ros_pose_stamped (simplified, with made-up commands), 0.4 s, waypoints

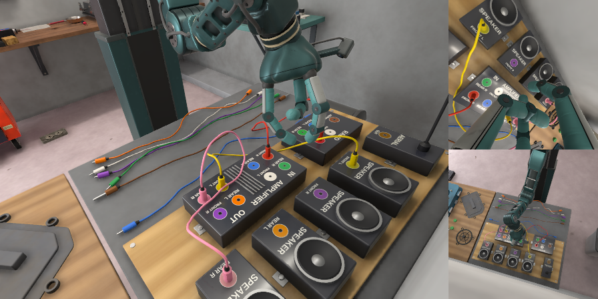R 589 -45 178, 43 -15 -89, 29 -91 29, 27, tips 0 30 107, 16 9 152, -16 9 153. Base. Camera 791 -368 436, -63 48 -61, 65 76 -8
pose: {position: {x: 0.5894, y: -0.0450, z: 0.1775}, orientation: {x: 0.956, y: 0.176, z: 0.204, w: 0.117}}
gripper: {position: 0.0275}
thumb: {thumb_x: 0.0000, thumb_y: 0.0298, thumb_z: 0.1066}
index: {index_x: 0.0158, index_y: 0.0091, index_z: 0.1520}
middle: {middle_x: -0.0157, middle_y: 0.0091, middle_z: 0.1525}
base: {forward: 0.0000, left: 0.0000, turn_left: 0.000}

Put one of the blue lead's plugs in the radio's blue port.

pose: {position: {x: 0.5136, y: 0.0718, z: 0.1775}, orientation: {x: 0.978, y: 0.077, z: 0.173, w: -0.081}}
gripper: {position: 0.0273}
thumb: {thumb_x: 0.0000, thumb_y: 0.0297, thumb_z: 0.1067}
index: {index_x: 0.0155, index_y: 0.0093, index_z: 0.1521}
middle: {middle_x: -0.0162, middle_y: 0.0092, middle_z: 0.1524}
base: {forward: -0.0001, left: 0.0000, turn_left: 0.000}
